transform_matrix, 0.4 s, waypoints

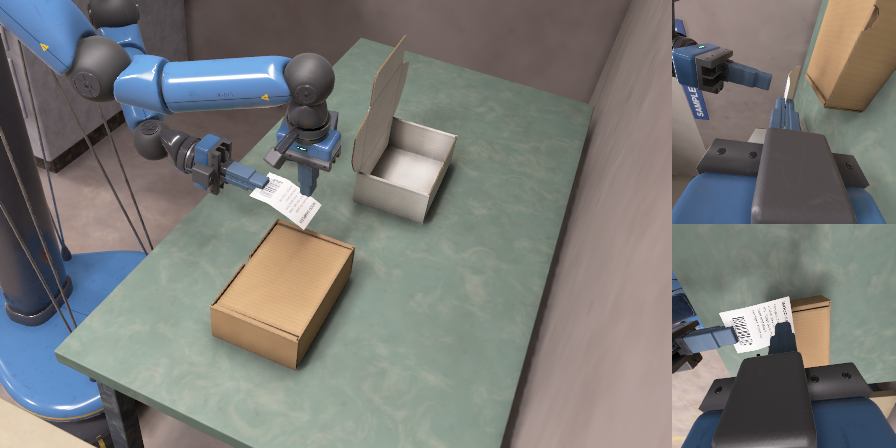R 634 -71 184, 2 13 -99, 100 -9 1, 0. L 542 -62 151, 99 -9 -6, -6 0 -100, 0. Base. Camera 881 -898 888, -17 72 -67, 95 30 9
right matrix: 0.086 0.996 0.017 0.634 0.988 -0.088 0.128 -0.071 0.129 0.006 -0.992 0.184; gripper: 0.000
left matrix: -0.091 -0.064 0.994 0.542 -0.996 -0.001 -0.092 -0.062 0.007 -0.998 -0.064 0.151; gripper: 0.000
base: 0.000 0.000 0.000

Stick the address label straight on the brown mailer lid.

right matrix: 0.087 0.996 0.014 0.637 0.987 -0.088 0.136 -0.078 0.136 0.002 -0.991 0.182
left matrix: -0.090 -0.067 0.994 0.545 -0.996 0.005 -0.090 -0.068 0.001 -0.998 -0.067 0.148
base: 0.039 -0.091 -0.002
